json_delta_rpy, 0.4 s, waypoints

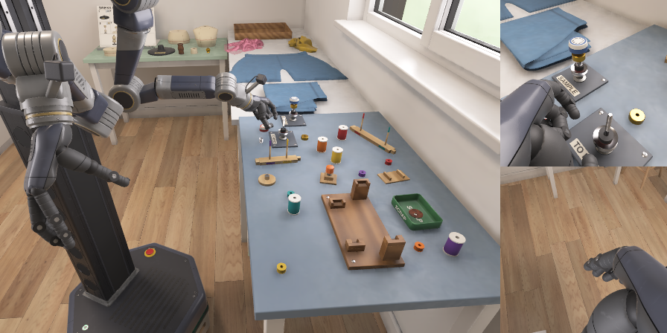R 347 -275 254, 52 20 -83, -15 -94 -32, 96, tips 15 -12 123, 21 106 124, 4 106 125, -13 107 122, -28 104 102. L 383 447 61, 57 6 -82, 11 -99 0, 28, tips 16 -17 108, 16 -77 107, 6 -44 69, -10 -41 61, -22 -40 55. Base. Camera 713 -522 591, -33 75 -57, 92 40 -1

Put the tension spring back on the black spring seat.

{"right": {"position": {"x": -0.5, "y": -0.1, "z": 0.1}}, "left": {"position": {"x": -58.3, "y": -41.4, "z": -25.4}, "rotation": {"roll": 0.2, "pitch": -1.0, "yaw": -0.3}, "grip": 0.29, "thumb": {"thumb_x": 0.2, "thumb_y": -0.3, "thumb_z": -1.1}, "index": {"index_x": 0.1, "index_y": -0.7, "index_z": -0.2}, "middle": {"middle_x": 0.0, "middle_y": 1.0, "middle_z": 5.0}, "ring": {"ring_x": 0.0, "ring_y": 1.0, "ring_z": 5.0}, "little": {"little_x": 0.5, "little_y": 0.3, "little_z": 4.7}}, "base": {"forward": 0.2, "left": -0.1, "turn_left": 0.0}}
